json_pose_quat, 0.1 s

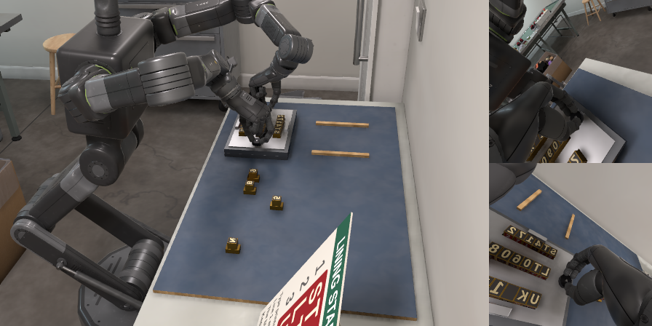R 426 -88 940, 1 1 -100, 99 -15 1, 10, tips 10 36 122, 23 60 124, 6 63 124, -10 43 56, -22 42 51. L 428 98 941, 0 0 -100, 91 -42 0, 10, tips 19 -36 123, 23 -60 124, 6 -61 125, -11 -43 56, -22 -41 51. Base. Camera 633 -1305 1670, -16 82 -55, 99 17 -5
{"right": {"position": [0.426, -0.088, 0.940], "rotation": [0.001, -0.759, -0.652, -0.007], "gripper": 0.010, "thumb": [0.010, 0.036, 0.122], "index": [0.023, 0.060, 0.124], "middle": [0.006, 0.063, 0.124], "ring": [-0.010, 0.043, 0.056], "little": [-0.022, 0.042, 0.051]}, "left": {"position": [0.428, 0.098, 0.941], "rotation": [0.002, 0.842, 0.540, 0.000], "gripper": 0.010, "thumb": [0.019, -0.036, 0.123], "index": [0.023, -0.060, 0.124], "middle": [0.006, -0.061, 0.125], "ring": [-0.011, -0.043, 0.056], "little": [-0.022, -0.041, 0.051]}, "base": [0.000, 0.000, 0.000]}

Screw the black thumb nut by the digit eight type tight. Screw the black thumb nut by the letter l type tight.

{"right": {"position": [0.426, -0.089, 0.937], "rotation": [0.000, -0.820, -0.572, -0.003], "gripper": 0.000, "thumb": [0.017, 0.048, 0.118], "index": [0.022, 0.056, 0.123], "middle": [0.006, 0.057, 0.122], "ring": [-0.011, 0.043, 0.056]}, "left": {"position": [0.429, 0.097, 0.937], "rotation": [0.002, 0.890, 0.457, 0.000], "gripper": 0.000, "thumb": [0.016, -0.042, 0.121], "index": [0.023, -0.058, 0.123], "middle": [0.006, -0.056, 0.123], "little": [-0.021, -0.041, 0.052]}}
